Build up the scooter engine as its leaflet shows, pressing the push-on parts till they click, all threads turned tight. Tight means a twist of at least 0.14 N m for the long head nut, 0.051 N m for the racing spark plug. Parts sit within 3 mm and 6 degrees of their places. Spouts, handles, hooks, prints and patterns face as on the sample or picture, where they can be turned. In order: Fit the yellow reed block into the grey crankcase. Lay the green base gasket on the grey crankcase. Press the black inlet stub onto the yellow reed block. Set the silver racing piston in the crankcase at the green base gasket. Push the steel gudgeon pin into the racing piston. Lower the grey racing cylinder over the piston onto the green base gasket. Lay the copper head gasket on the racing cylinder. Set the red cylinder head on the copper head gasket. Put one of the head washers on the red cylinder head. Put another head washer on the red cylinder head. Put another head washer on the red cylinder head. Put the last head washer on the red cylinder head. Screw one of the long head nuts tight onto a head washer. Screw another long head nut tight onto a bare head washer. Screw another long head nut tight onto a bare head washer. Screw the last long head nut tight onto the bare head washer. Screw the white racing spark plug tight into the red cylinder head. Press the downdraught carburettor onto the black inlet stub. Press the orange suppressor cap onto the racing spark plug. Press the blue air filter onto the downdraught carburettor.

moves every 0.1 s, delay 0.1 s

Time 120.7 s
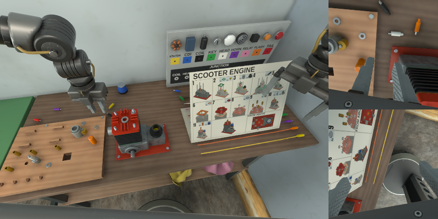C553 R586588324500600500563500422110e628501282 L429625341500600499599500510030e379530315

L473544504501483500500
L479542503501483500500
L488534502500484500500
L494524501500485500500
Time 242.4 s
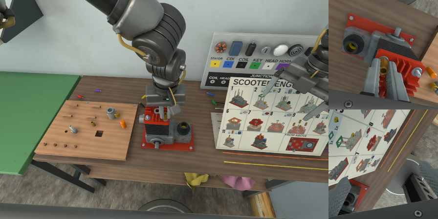C553 R586588324500600500563500422110e628501282 L498608327500600500400500498021e451496315

hold
hold
hold
L500500500500477500500
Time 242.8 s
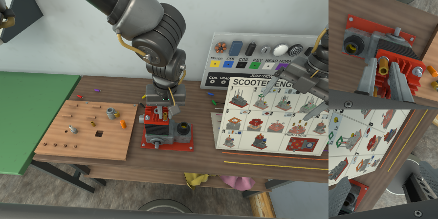C553 R586588324500600500563500422110e628501282 L498608327500600500400500498021e451496315

L500500500500453500500
L500500500500441500500e493507507
L499500500500440500500
L499500500500441500500
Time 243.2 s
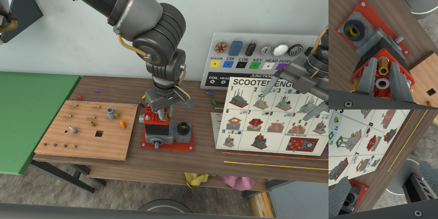C553 R586589324500600500563500422110e628501282 L498608327500600500426500432021e449499317

L500500499500441500500
L500500499500440500500e495507505
L500500500500441500500
L500500500500440500500
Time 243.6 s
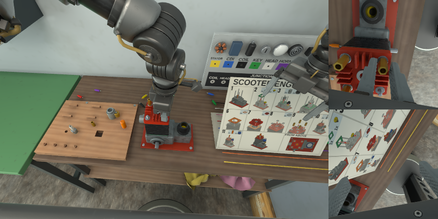C553 R586588324500600500563500422110e628501282 L498608327500600500501500400021e446502320

L500500500500441500500
L500500500500440500500e497507505
L500500500500441500500
L500500500500441500500
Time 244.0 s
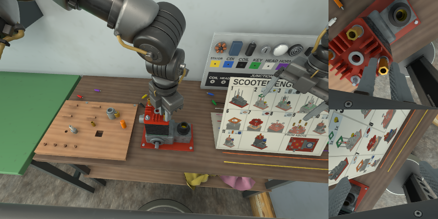C553 R586589324500600500563500422110e628501282 L498608327500600500574500433021e444506323

L500500499500441500500
L500499500500440501500
L500500500500440501500e499507504
L500500500500441500500
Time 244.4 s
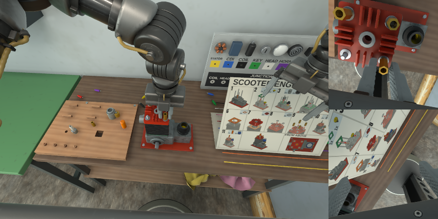C553 R586589324500600500563500422110e628501282 L498608327500600500599500511021e443510325

L500500500500441500500
L500500499500441500500e497508504
L499500500500441500500
L499500500500441500500
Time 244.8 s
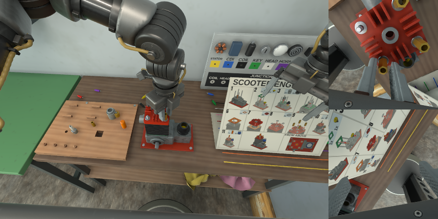C553 R586589324500600500563500422110e628501282 L498609327500600500560500580021e441513327

L500500500500440500500
L500500500500440501500e500507503
L500500500500442501500
L501500499500450500500
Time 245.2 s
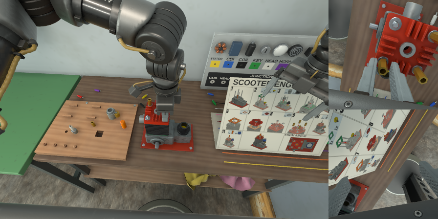C553 R586589324500600500563500422110e628501282 L498609327500600500481500598021e441517328

L500500499500460500500
L499500500500476500500
hold
L500500500
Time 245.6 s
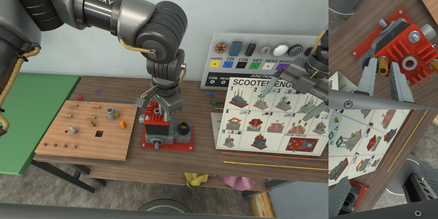C553 R586589324500600500563500422110e628501282 L498609327500600500446500584021e440519329

L500500499500500500479
hold
L500500500
hold
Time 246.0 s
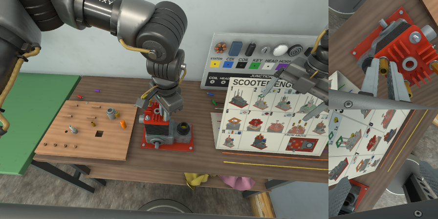C553 R586589324500600500563500422110e628501282 L498609327500600500445500584012e440519329

hold
hold
L500500500500524500500e500495498
L500500500500547500500
L500500500500558500500e502490496
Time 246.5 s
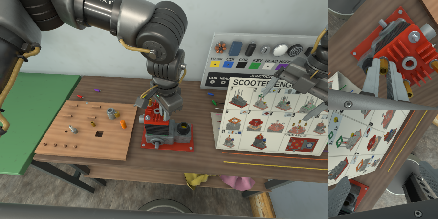C553 R586589324500600500563500422110e628501282 L498608327500600500464500593012e440518328

L500500500500559500500
L500500500500559500500
L500500500500559500500e503490495
L500500499500560500500
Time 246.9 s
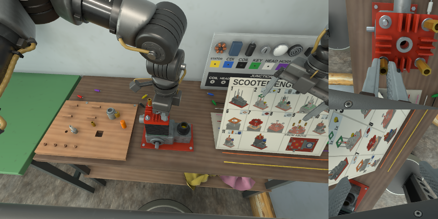C553 R586589324500600500563500422110e628501282 L498609327500600500544500590012e441514327

L500500499500560500500
L500500499500560500500e504491495
L500500499500559500500
L500500499500559500500
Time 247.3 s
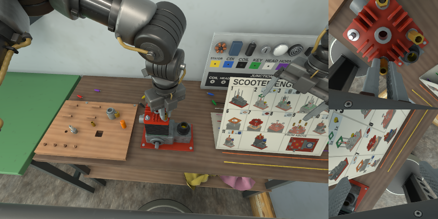C553 R586588324500600500563500422110e628501282 L498608327500600500596500528012e442510325

L500500499500560500500e505491495
L500500499500560500500
L500500499500559500500
L500500499500559500500
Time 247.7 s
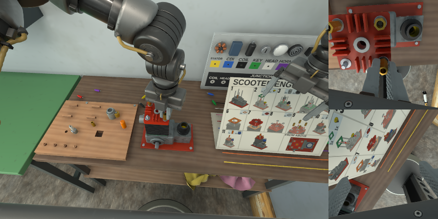C553 R586589324500600500563500422110e628501282 L498609327500600500585500447012e444507323

L500500499500560500500e506490493
L499500499500560500500
L499500499500559500500
L499500500500559500500
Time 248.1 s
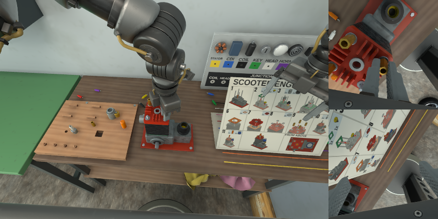C553 R586588324500600500563500422110e628501282 L498608327500600500518500402012e446503321

L499500500500560500500e508490493
L499500500500559500500
L499500500500560500500
L499500500500559500500
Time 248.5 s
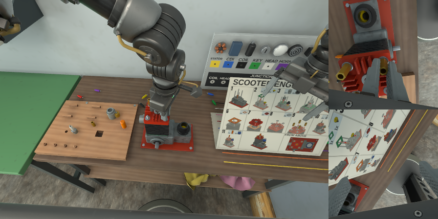C553 R586589324500600500563500422110e628501282 L498609327500600500439500421012e448500318

L500500500500558500500
L500500500500549500500e507492492
L500500500500538500510
L500500500500521500509
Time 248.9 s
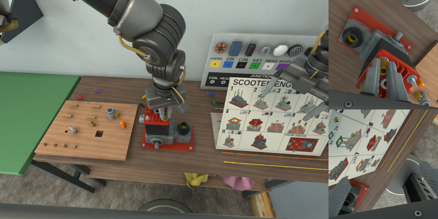C553 R586589324500600500563500422110e628501282 L498609327500600500401500483012e451497315

hold
hold
hold
hold
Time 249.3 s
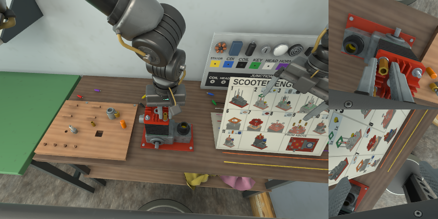C553 R586588324500600500563500422110e628501282 L498608327500600500400500495021e451496315

L500500500500477500500
L500500500500454500500
L500500500500442500500
L499500500500441500500e495506506
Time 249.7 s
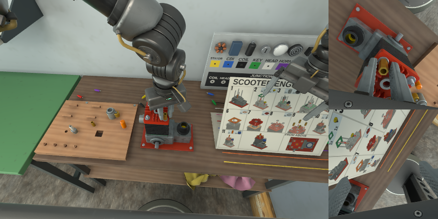C553 R586588324500600500563500422110e628501282 L498608327500600500415500447021e449499317

L499500500500441500500
L500500500501440500500
L501500500500440500500
L500500500500440500500
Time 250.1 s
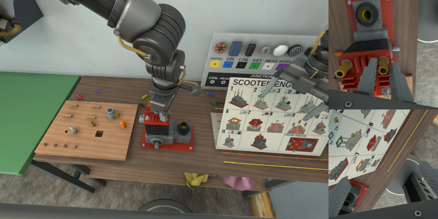C553 R586589324500600500563500422110e628501282 L498609327500600500482500402021e447502320

L499500500500441500500e496507504
L500500500500441500500
L500500499500440500500
L500500499500440500500
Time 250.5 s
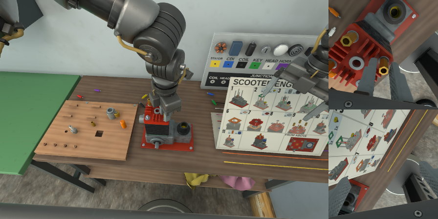C553 R586588324500600500563500422110e628501282 L498608327500600500561500421021e444506322

L499500500500441500500e497508505
L500500501500441500500
L500500500500441500500
L500500499500440500500
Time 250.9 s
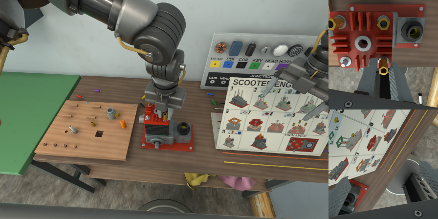C553 R586589324500600500563500422110e628501282 L498609327500600500600500491021e443510325

L500500500500440501500e498508504
L500500500500441501500
L500500500500441500500
L500500500500441500500e497508504
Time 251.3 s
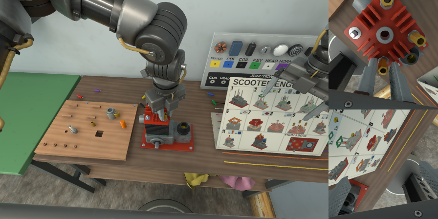C553 R586589324500600500563500422110e628501282 L498609327500600500573500569021e442513327

L499500500500441500500
L500500500500440500500
L500500499500440500500e498507503
L500500500500442500500
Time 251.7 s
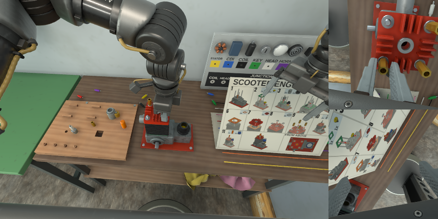C553 R586589324500600500563500422110e628501282 L498609327500600500498500600021e441517328

L500500500500450500500
L500500500500460500500
L500500500500476500500
hold
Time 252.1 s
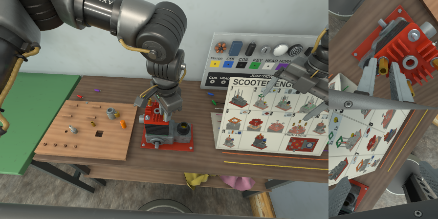C553 R586589324500600500563500422110e628501282 L498609327500600500445500583021e440519329

hold
L500500499500500500479
hold
hold
hold
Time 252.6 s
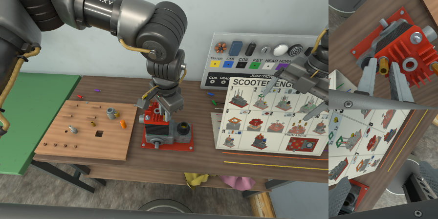C553 R586589324500600500563500422110e628501282 L498609327500600500443500582013e440519329

hold
hold
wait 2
L500500500500524500500
L500500500500547500500e501491497
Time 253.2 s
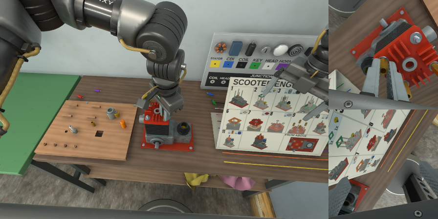C553 R586589324500600500563500422110e628501282 L498609327500600500452500588012e440519329

L500500500500559500500
L500500500500559500500
L500500500500560500500e502491496
L500500500500559500500
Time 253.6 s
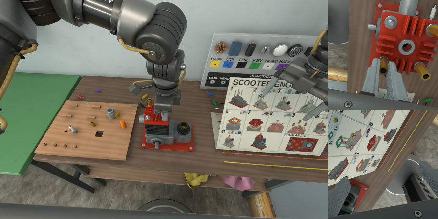C553 R586589324500600500563500422110e628501282 L498609327500600500532500595012e441515327

L500500500500559500500
L500500500500559500500e503490495
L500500500500559500500
L500500500500560500500
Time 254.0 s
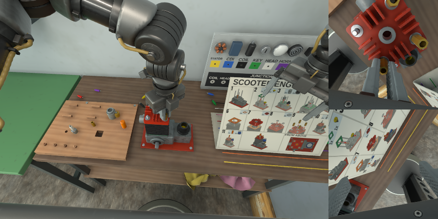C553 R586589324500600500563500422110e628501282 L498609327500600500592500540012e442511326

L500500500500560500500
L500500500500560500500e505490494
L500500500500560500500
L500500500500559500500
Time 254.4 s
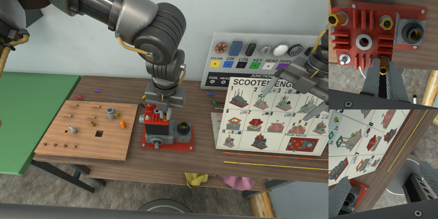C553 R586588324500600500563500422110e628501282 L498609327500600500591500458012e444508324

L500500500500559500500
L500500500500559500500e506489494
L500500500500560500500
L500500500500560500500
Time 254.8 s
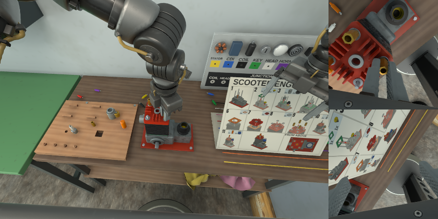C553 R586589324500600500563500422110e628501282 L498609327500600500531500405012e446504322

L500500500500560500500
L500500500500560500500e507490492
L500500500500559500500
L500500500500560500500
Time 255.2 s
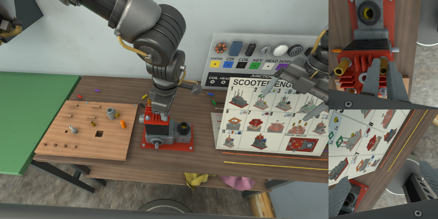C553 R586589324500600500563500422110e628501282 L498609327500600500450500413012e448501319

L500500500500559500500
L500500500500558500500
L500500500500549500500e507492493
L500500500500538500510
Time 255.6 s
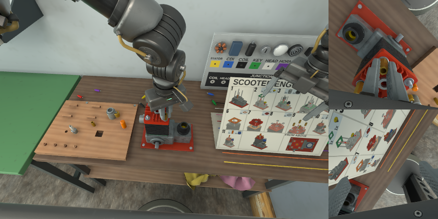C553 R586589324500600500563500422110e628501282 L498609327500600500404500474012e450498316

L500500500500522500509
hold
hold
hold
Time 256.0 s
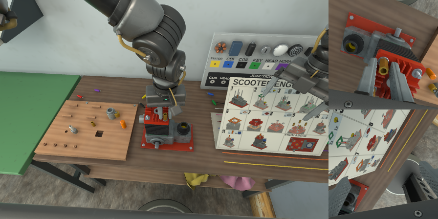C553 R586589324500600500563500422110e628501282 L498609327500600500400500493021e451497316

hold
L500500499500477500500
L500500499500454500500
L500500500500441500500e493508507
L499500501500441500500
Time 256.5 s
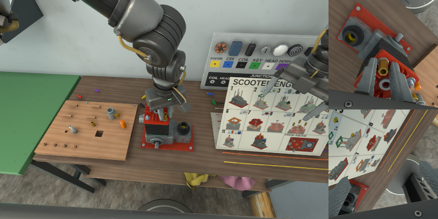C553 R586589324500600500563500422110e628501282 L498609327500600500417500445021e449499318

L500500500500441500500
L499500500500440500500e494507506
L500500500500440500500
L500500500500440500500
